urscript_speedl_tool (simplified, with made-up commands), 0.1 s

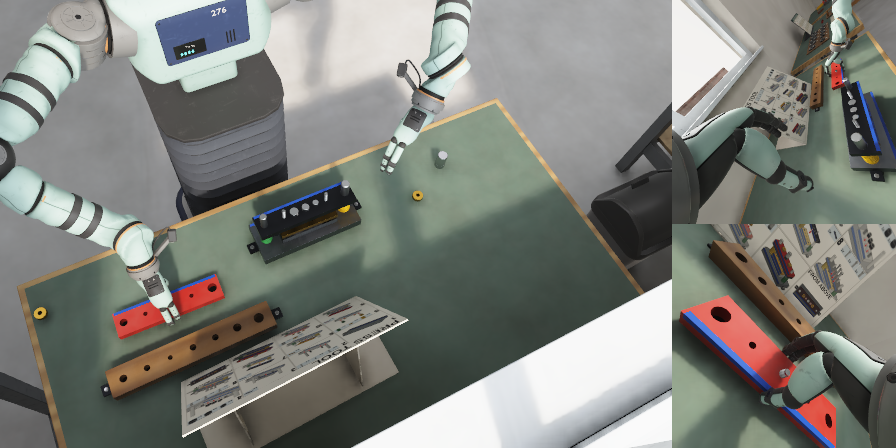R -316 1213 398, 0 100 0, 41 0 -91, 49, tips 13 8 105, 20 70 105, 5 70 105. L 161 965 641, -13 99 -11, 46 16 88, 69, tips 13 2 105, 20 -80 105, 5 -81 105. Base. Camera 1229, 4 89 45, 100 -4 0

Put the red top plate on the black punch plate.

right: speedl(in_tool([0.021, -0.006, -0.175, 0.02, 0.01, -0.04]), a=5)
right: rq_move(147)
right: set_thumb([0.000, 0.000, 0.000])
right: set_index([0.000, 0.000, 0.000])
right: set_middle([0.000, 0.000, 0.000])
left: speedl(in_tool([0.000, 0.000, 0.000, 0.00, 0.00, 0.00]), a=5)
left: rq_move(36)
left: set_thumb([0.000, 0.000, 0.000])
left: set_index([0.000, 0.000, 0.000])
left: set_middle([0.000, 0.000, 0.000])
set_base([0.000, 0.000, 0.00])
